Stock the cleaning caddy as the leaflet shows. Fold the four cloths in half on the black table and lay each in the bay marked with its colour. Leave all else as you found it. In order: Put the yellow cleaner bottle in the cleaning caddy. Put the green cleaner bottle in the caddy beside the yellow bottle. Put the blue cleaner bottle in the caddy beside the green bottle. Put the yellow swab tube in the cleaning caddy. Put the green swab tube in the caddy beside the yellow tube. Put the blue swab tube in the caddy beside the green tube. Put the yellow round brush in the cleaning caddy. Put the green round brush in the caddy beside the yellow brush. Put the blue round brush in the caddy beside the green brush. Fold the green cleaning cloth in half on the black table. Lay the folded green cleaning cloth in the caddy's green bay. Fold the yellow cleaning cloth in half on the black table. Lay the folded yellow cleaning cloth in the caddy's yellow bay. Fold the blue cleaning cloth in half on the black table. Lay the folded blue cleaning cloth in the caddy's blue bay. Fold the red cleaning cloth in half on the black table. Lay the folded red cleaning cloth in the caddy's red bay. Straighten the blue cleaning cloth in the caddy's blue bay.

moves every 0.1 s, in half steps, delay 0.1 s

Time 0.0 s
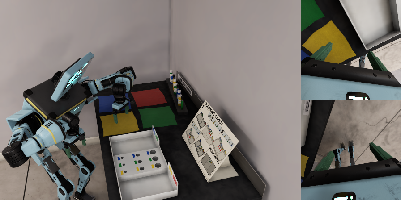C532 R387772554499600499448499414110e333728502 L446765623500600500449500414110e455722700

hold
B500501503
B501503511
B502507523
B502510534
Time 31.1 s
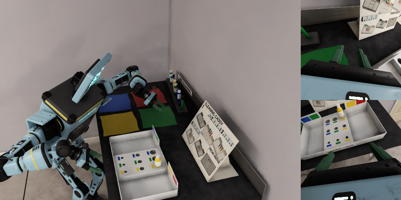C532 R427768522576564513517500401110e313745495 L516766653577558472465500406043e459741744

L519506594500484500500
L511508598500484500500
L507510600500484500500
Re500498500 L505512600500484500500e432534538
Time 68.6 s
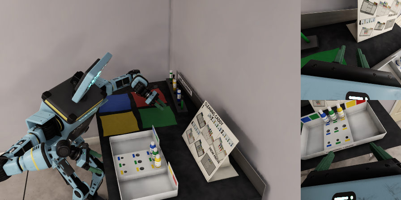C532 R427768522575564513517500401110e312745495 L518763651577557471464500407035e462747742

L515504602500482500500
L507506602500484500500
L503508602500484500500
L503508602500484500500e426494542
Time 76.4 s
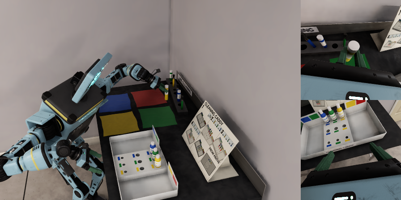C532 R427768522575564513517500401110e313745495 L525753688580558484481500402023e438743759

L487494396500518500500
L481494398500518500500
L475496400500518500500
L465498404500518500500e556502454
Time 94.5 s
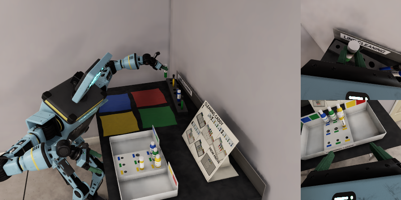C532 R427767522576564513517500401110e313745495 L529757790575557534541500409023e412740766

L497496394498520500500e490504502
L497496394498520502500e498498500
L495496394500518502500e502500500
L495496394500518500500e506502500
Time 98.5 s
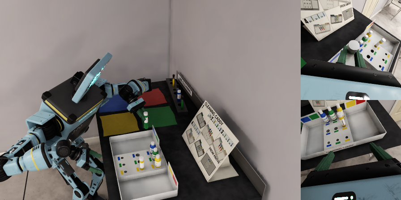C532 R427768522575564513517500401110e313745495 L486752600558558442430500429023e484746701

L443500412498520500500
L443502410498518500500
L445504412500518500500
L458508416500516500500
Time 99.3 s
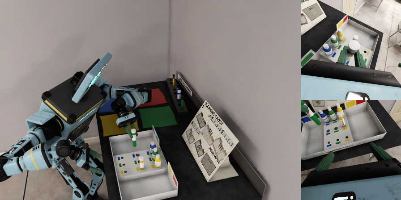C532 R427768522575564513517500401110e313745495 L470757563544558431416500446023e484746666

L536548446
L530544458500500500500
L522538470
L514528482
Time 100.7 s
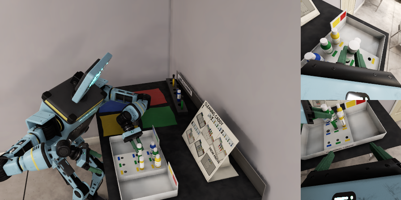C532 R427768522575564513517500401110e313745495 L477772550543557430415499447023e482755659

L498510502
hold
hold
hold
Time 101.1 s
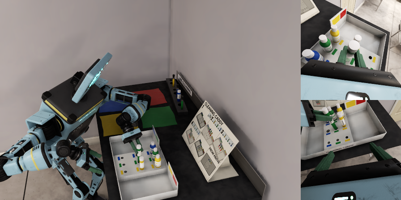C532 R427768522575564513517500401110e313745495 L477774551543557430415499447023e482756660

L500500500
L500504500
L500508500
L500510500
L500514498
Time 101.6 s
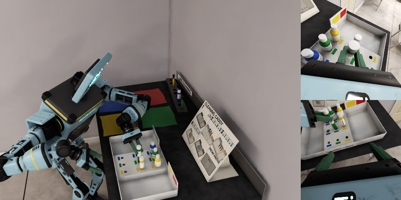C532 R427768522575564513517500401110e313745495 L477775551543557430415499447023e482757660

L500518500
L500520500
L500524500
L500524500
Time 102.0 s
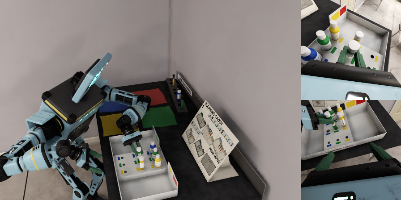C532 R427768522575564513517500401110e313745495 L477779551543557430415499447023e482759660

L502522500
L500516500
L500512500
L500508500
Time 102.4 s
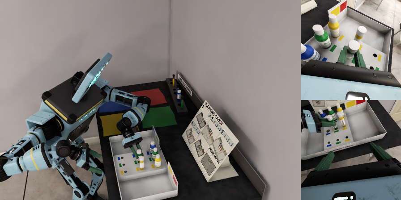C532 R427768522575564513517500401110e313745495 L477783551543557430415499447023e481761661

L500508500
L500510500
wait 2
L500510500502500500512
hold
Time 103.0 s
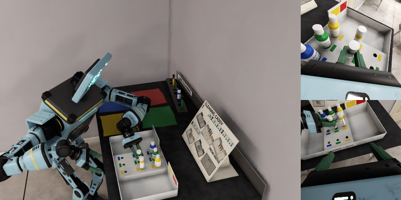C532 R427767522576564513517500401110e313745495 L477783551543557430415499447023e481762661

hold
hold
hold
hold
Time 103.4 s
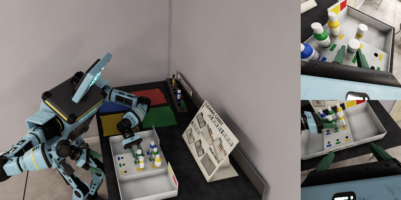C532 R427768522575564513517500401110e313745495 L477785551543557430415500447035e481762661

L500498500
L498494502
L496490508
L492482514
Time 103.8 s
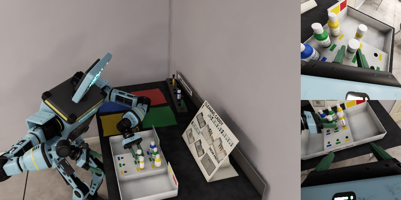C532 R427768522575564513517500401110e313745495 L476784551543557430415500447035e481762661

L490474518
L484464524
L480456532
L480450542
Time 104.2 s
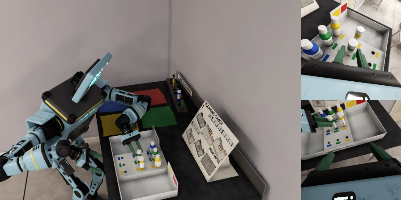C532 R427768522575564513517500401110e313745495 L474778555543557430415500447035e482759663

L484446548500498500500
L502454556500494500500
L522466564500492500500
L546480572500490502500
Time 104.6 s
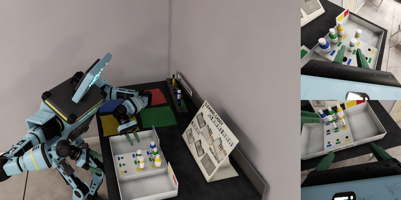C532 R427768522576564513517500401110e313745495 L471767565545557431416500445035e484753669

L562490576502486502500
L568494576502484500500
L568494576500486498500
L566496578500486500500
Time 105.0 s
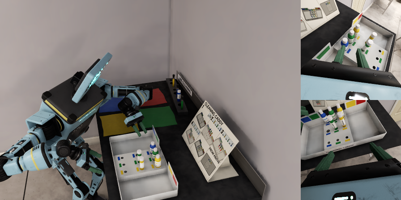C532 R427768522576564513517500401110e313745495 L483764582551558436422500437035e486751686

L564496582500484500500
L559496586500482500500
L553498590502480500500
L547500592502478500500
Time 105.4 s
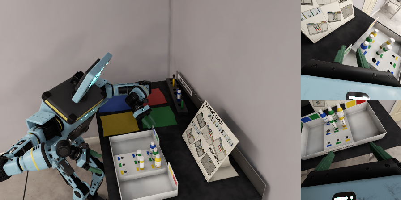C532 R427768522576564513517500401110e312745495 L497763600558557442430500429035e483751705

L543500596500476500500
L539500598500476500500
L539500598500476500500
L541500596500478500500
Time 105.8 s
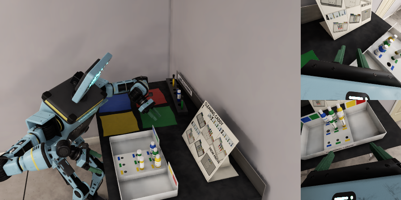C532 R427768522576564513517500401110e312745495 L506763619566558452441500419035e477751722

L541500596500478500500
L539500598500476500500
L539500598500476500500
L535502598502478500500
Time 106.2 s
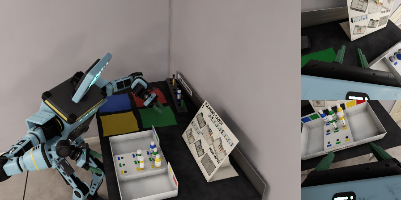C532 R427768522576564513517500401110e313745495 L514763640573557464456500410035e467750737

L529504600502478500500
L523506602500478500500
L517510602500478500500
L513512604500480500500
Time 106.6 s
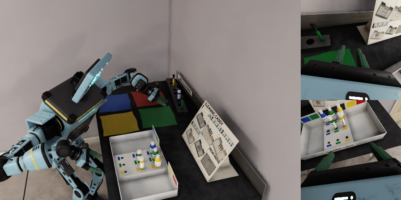C532 R427768522576564513517500401110e313745495 L522764665579558479474500403035e454747749

L511512604500480500500
L509514604500480500500e434490538
L509514604500480500500e436492530
L509512602500480500500
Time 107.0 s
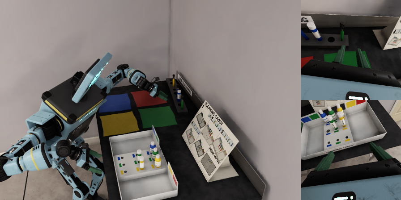C532 R427768522576564513517500401110e313745495 L524767688581558491490500401035e439743759

L509514602502480500500
L511514598500480500500
L515518590500482500500
L528524568500486500500
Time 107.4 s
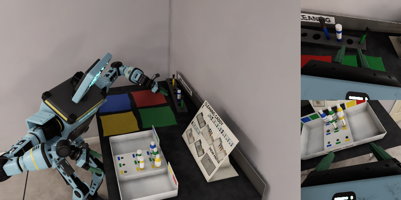C532 R427768522576564513517500401110e313745495 L526770710582558504505500400035e426740763

L540534546500492500500
L548542524
L548542510
L538532504
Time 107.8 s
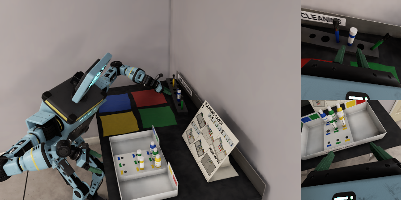C532 R427768522576564513517500401110e313745495 L532776721581558509512500401035e427740763

L524520502
L512510502
L504502500
hold
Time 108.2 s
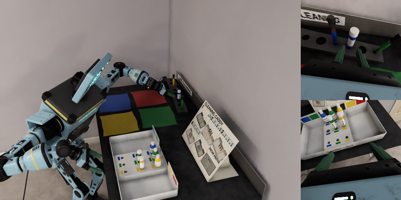C532 R427768522575564513517500401110e313745495 L540782722581558509511500401035e432741761

hold
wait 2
L506500502
L514500502
L526502502
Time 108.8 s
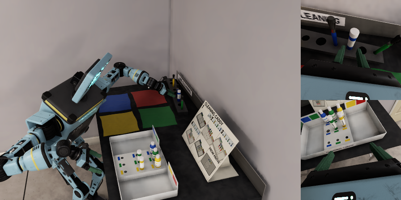C532 R427768522575564513517500401110e313745495 L541782723581558509512500401035e432742761

L536504504502498500500
L540504504
L538502504
L528502504
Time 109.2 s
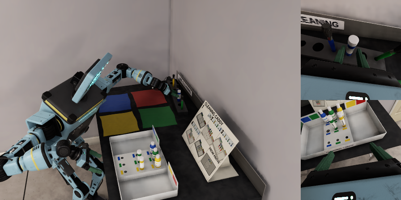C532 R427768522575564513517500401110e313745495 L549783723581558511512501401035e438743759

L518502502
L508500500
hold
hold
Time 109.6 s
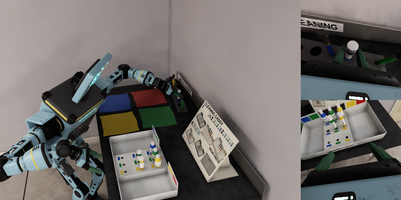C532 R427768522575564513517500401110e313745495 L552783724581558510512501401035e441744758

hold
L500500500500500500492
hold
hold
L500500500500500500492
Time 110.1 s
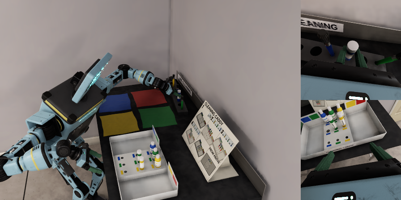C532 R427768522575564513517500401110e313745495 L552783724581558510512501401027e441744758

hold
L500500500500500500492
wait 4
L500496500
L500492500
L500486500
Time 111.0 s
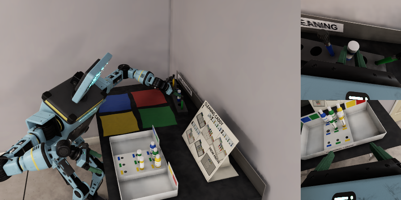C532 R427768522575564513517500401110e313745495 L552783724581558510512501401022e441744758

L500480500
L500476500
L500474500
L500472502
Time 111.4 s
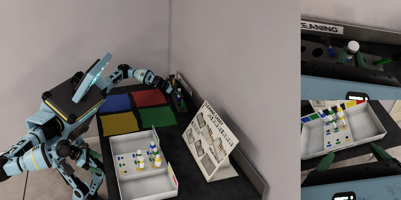C532 R427768522575564513517500401110e313745495 L552780724581558510512501401022e441744758

L498468500
L494460500
L486456498
L468454496e480502512
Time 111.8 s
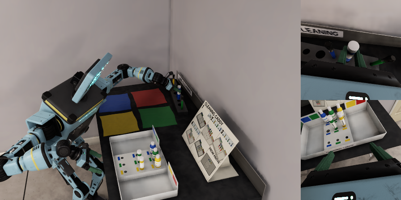C532 R427768522575564513517500401110e313745495 L552772724581557511512501401022e440744758

L450452492
L442456482500502500500
L442464466500506500500
L452472440498512500500
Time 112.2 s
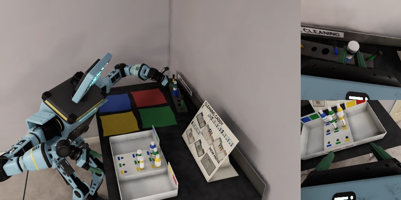C532 R427768522575564513517500401110e313745495 L542761722581557510512501401022e435743760

L464480420498518500500
L471488406500522500500
L473490400500522500500
L473490396500524500500
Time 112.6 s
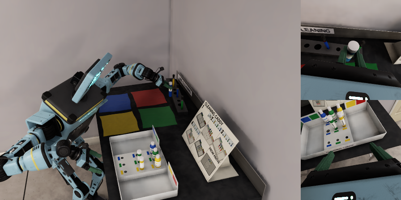C532 R427768522575564513517500401110e313745495 L533756705582557500499500400022e435742760

L475488396500524500500
L475488398500522500500
L473490398500522500500
L471490400500524500500
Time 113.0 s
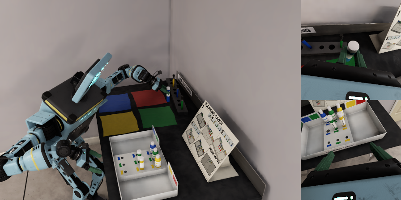C532 R427768522575564513517500401110e313745495 L527754683581557486482500402022e445744755

L469490402498524500500
L461492404498522500500e548500462
L453496408500520500500e546498462
L445500412500520500500e542500462
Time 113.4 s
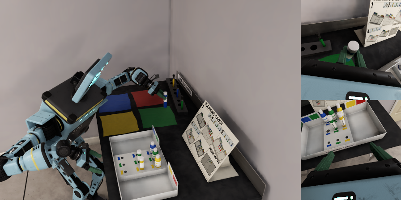C532 R427767522575564513517500401110e313744495 L520752661577557471466500406022e457746747

L439502414500522500500
L438500416500520500500
L438502416500520500500
L438504416500520500500
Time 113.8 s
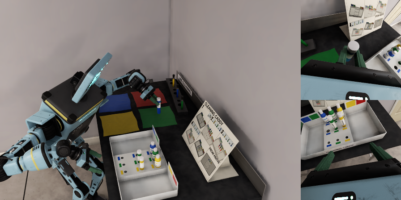C532 R427767522575564513517500401110e313745495 L507752642572557460452500413022e467746737

L438504416500520500500e544498432
L438502416500520502500e542494426
L436500416500520500500e538490420
L436502416500520500500
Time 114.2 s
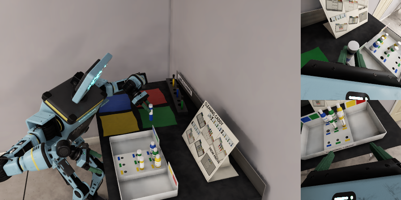C532 R427768522575564513517500401110e313745495 L494752623565557450439500421022e477746722

L436504416500520500500
L438502416500520500500
L438500416500520500500
L436502418500520500500
